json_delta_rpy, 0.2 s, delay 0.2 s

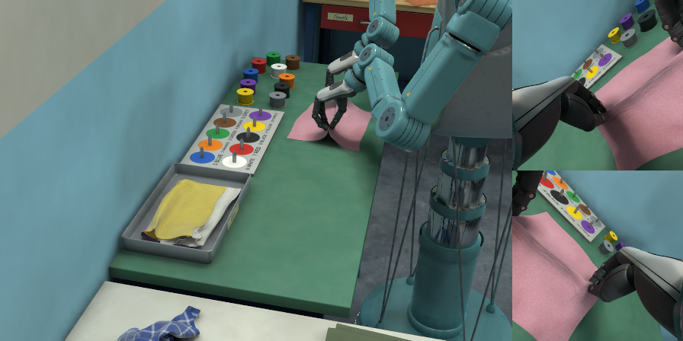R 349 -199 52, -1 -2 -100, 100 -4 0, 0, tips 15 38 123, 20 53 125, 4 50 125. L 359 -8 51, 0 1 -100, -100 4 0, 0, tips 16 -39 123, 21 -53 126, 4 -54 124. Base. Camera 255 1777 917, 14 -86 -49, -98 -18 2

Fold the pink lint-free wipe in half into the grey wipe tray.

{"right": {"position": {"x": 2.9, "y": 0.6, "z": 13.7}, "rotation": {"roll": 0.3, "pitch": -0.5, "yaw": -0.5}, "grip": 0.01}, "left": {"position": {"x": 2.5, "y": 0.1, "z": 13.9}, "rotation": {"roll": -0.2, "pitch": -0.1, "yaw": 0.0}}}
